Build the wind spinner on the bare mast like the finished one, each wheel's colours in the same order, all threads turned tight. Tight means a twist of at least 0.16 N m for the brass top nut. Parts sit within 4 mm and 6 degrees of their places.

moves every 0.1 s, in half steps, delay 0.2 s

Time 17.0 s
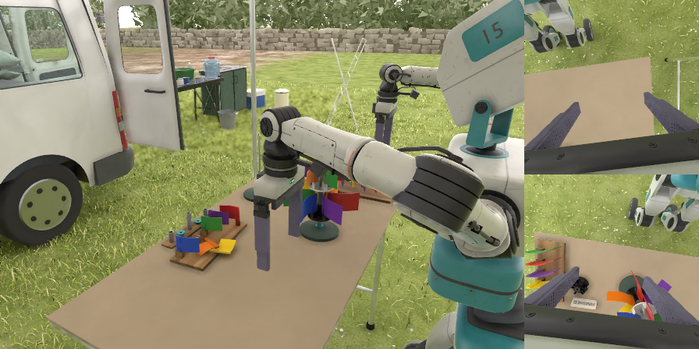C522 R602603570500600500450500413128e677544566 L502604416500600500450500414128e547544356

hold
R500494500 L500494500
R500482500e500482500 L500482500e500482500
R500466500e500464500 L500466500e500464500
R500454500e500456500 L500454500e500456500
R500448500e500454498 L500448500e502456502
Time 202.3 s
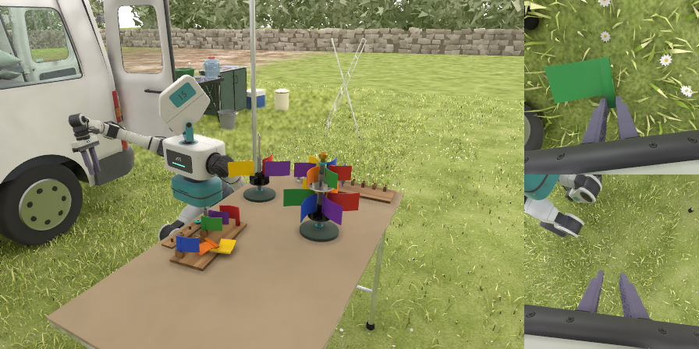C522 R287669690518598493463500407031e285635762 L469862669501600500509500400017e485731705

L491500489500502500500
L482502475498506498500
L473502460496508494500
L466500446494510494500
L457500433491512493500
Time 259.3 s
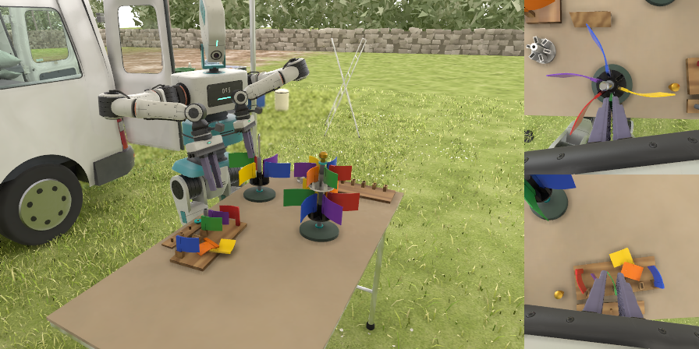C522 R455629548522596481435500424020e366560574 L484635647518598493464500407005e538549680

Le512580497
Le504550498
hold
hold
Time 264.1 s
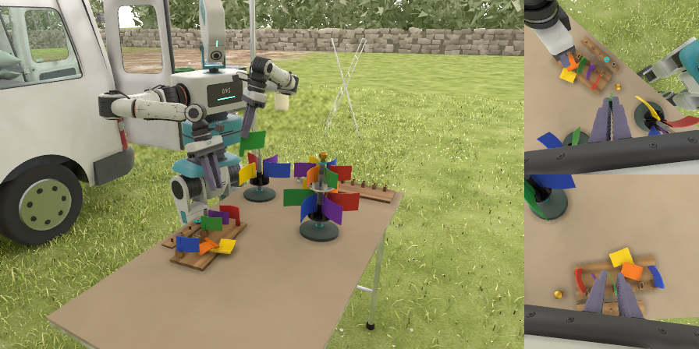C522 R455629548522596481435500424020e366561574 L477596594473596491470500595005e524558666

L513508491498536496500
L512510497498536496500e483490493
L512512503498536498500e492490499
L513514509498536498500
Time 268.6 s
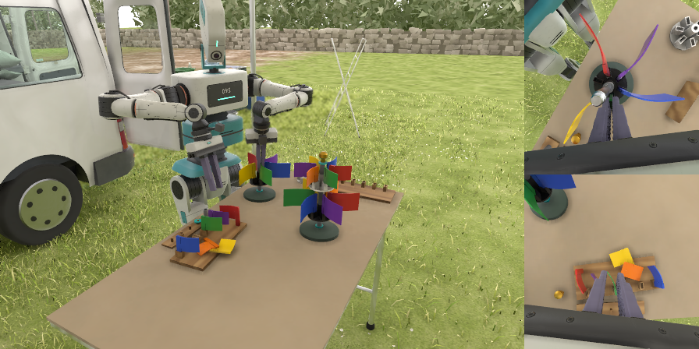C522 R455629548522596481435500424020e366561574 L493643635497599516599500516005e543574682

L500500500500500500515
hold
hold
hold
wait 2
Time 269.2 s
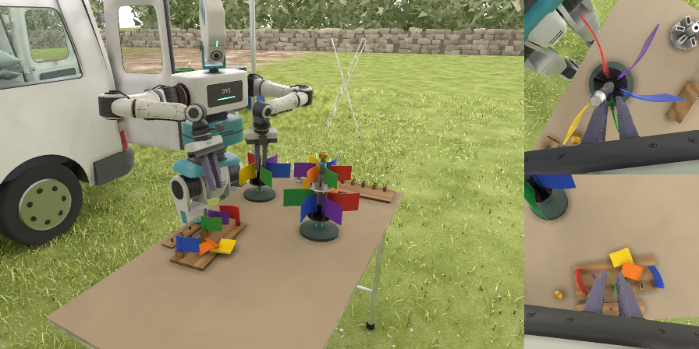C522 R455629548522596481435500424020e366561574 L493643635497599516599500516020e543574682

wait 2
L500474500
L500446500
L506426502500490498500
L512422505502478496500
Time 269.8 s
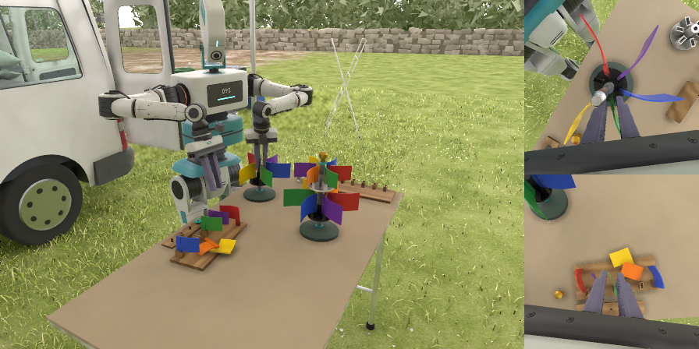C522 R455629548522596481435500424020e366561574 L493639635497599516599500516020e543571682

L519442509502472496500
L521470509500466494500
L521490509500464494500
L521498509502464494500
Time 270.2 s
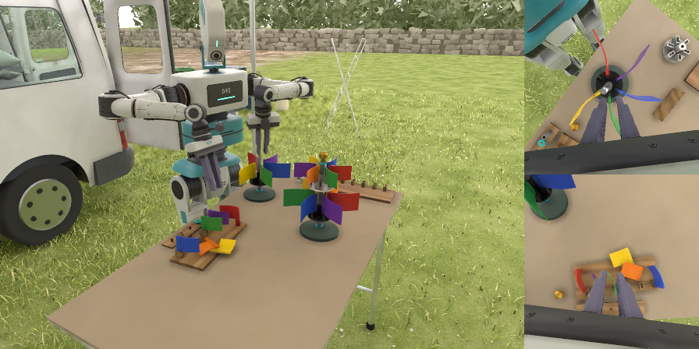C522 R455629548522596481435500424020e366561574 L496625636497599516595498532020e545564685

L523502510502464494500
L521504511500464494500
L521504509500464494500
L521504509502466494500
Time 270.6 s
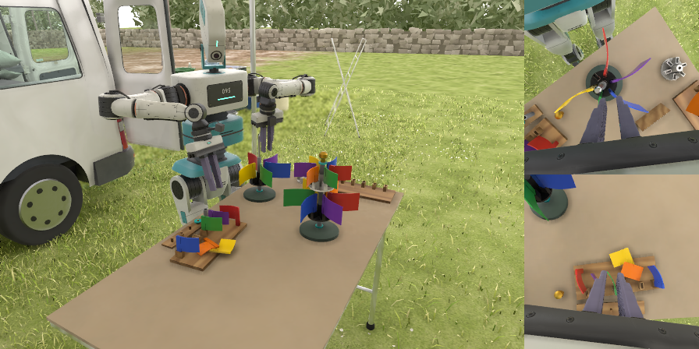C522 R455629548522596481435500424020e366561574 L501625639497599515581493558020e548563689

L519504509502466494500
L519502507500464494500
L519502507500464494500e509492517
L517502509500464494500e507488516
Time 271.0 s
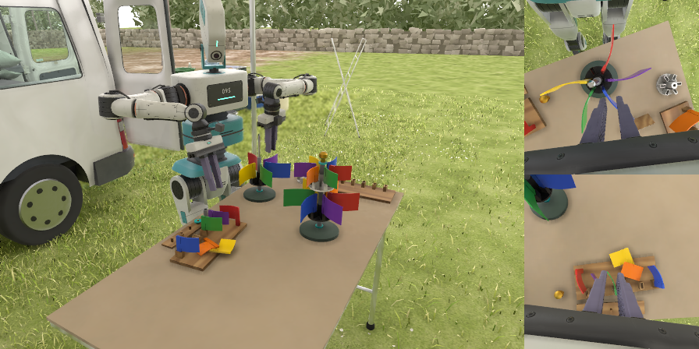C522 R455629548522596481435500424020e366561574 L505625640498599515562490577020e550563693

L515502507500464494500
L517502507500464496500
L517504507500466496500
L517504507500466494500
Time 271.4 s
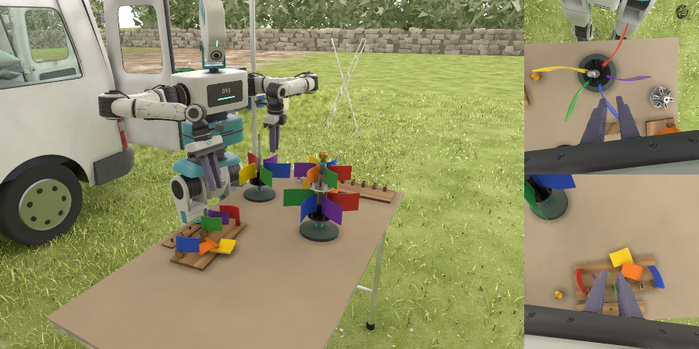C522 R455629548522596481435500424020e366561574 L509626642498599514538488592020e551561696

L517502507500464494500
L517502507500464494500
L519504507502464494500
L519504509502464496500
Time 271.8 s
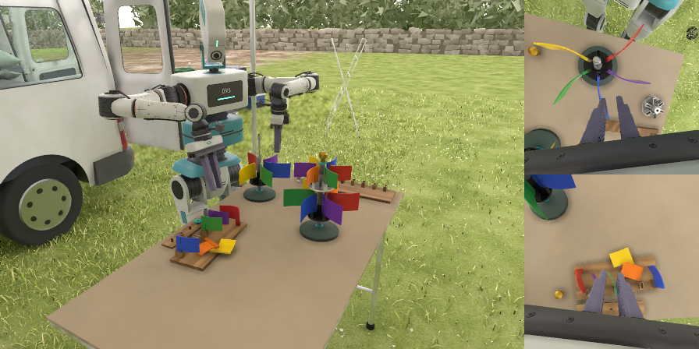C522 R455629548522596481435500424020e366561574 L512626643498599513514487598020e552561699

L519502509500464496500
L519502509500464494500
L521502509500466494500
L521504509500466494500
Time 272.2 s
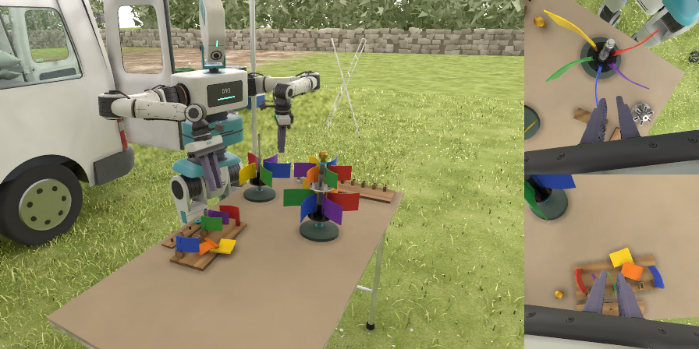C522 R455629548522596481435500424020e366561574 L517627645498599513482487598020e554561703

L521504509500464494500
L523504508500464494500
L523504510500464494500
L521502511500464494500
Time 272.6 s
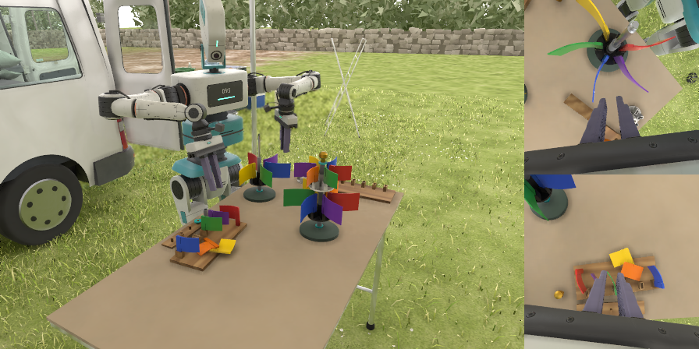C522 R455629548522596481435500424020e366561574 L522628647499599512456489589020e555561707

L523502508500464496500
L523504508500466496500e503492516
L521504511500466494500
L521502511500464494500
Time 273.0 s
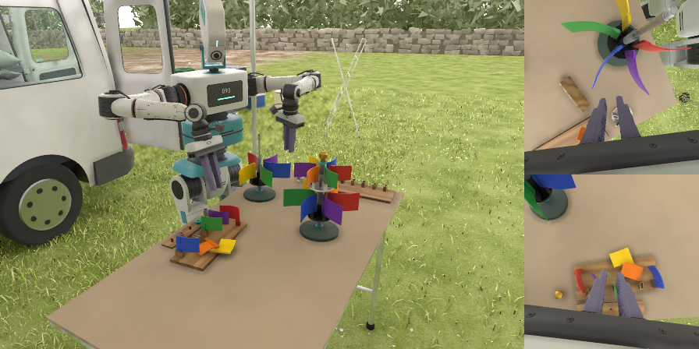C522 R455629548522596481435500424020e366561574 L527629649500599512432491573020e557560711

L523504510500464494500
L523504510500464494500
L521504509500464494500
L521504509500464496500
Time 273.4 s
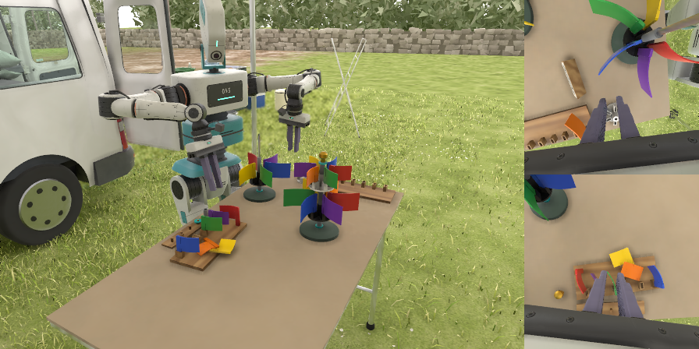C522 R455629548522596481435500424020e366561574 L532630652501599512415495552020e557560715

L523502508500464496500
L521502509500468494500
L513502507500480496500
hold
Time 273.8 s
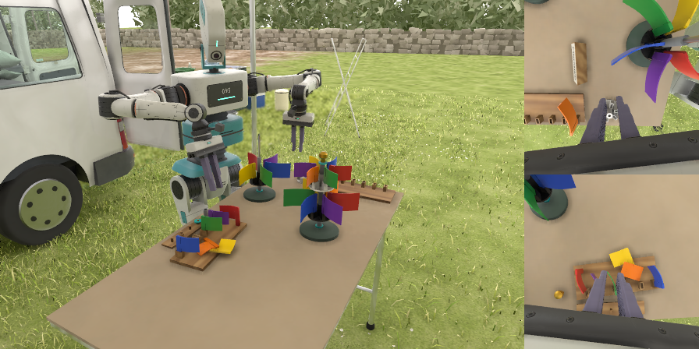C522 R455629548522596481435500424020e366561574 L536630654501599512403498526020e558560718

L500500500
hold
L502500500500498500500
L508502503500486498500
L517504509500472496500
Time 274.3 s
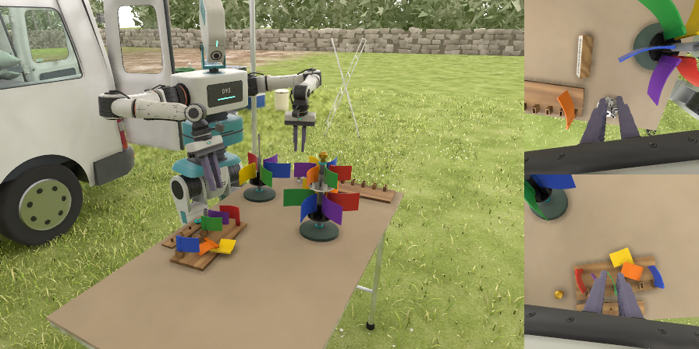C522 R455629548522596481435500424020e366561574 L537630654501599512402499520020e558560718

L523504510500464494500
L523502510500464494500
L523502508500464494500
L523504508500464494500
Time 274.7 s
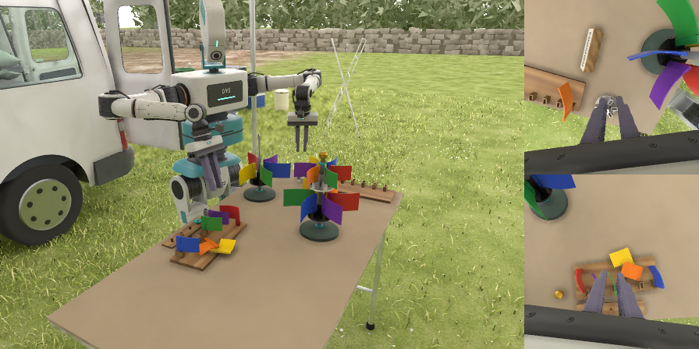C522 R455629548522596481435500424020e366561574 L541631656502599512400502502020e558560721

L523504510500464494500
L521504511500464494500
L521504511500464494500e501496514
L521504511500464494500e501496514
